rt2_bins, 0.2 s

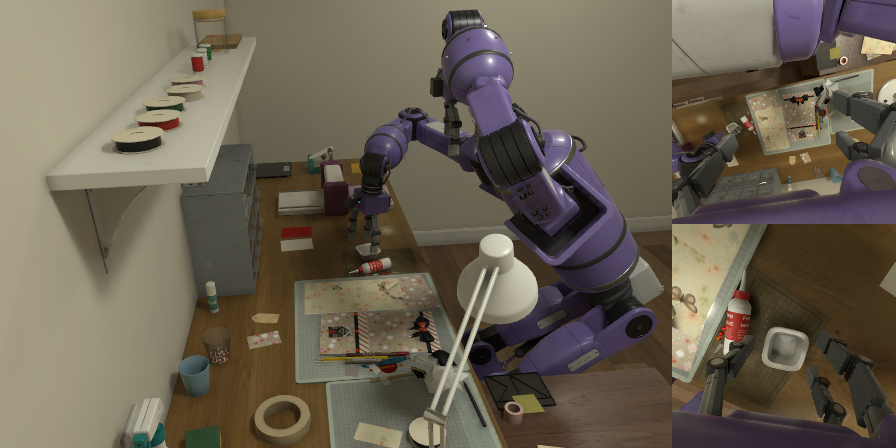R 491 -218 64, 10 3 -99, 33 -95 0, 84. L 328 109 473, -2 0 -100, 0 100 0, 128. Camera 681 1264 869, -6 -89 -45, -100 8 -3

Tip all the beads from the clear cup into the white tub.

0 138 143 152 132 119 126 89 128 128 128 128 128 128 0
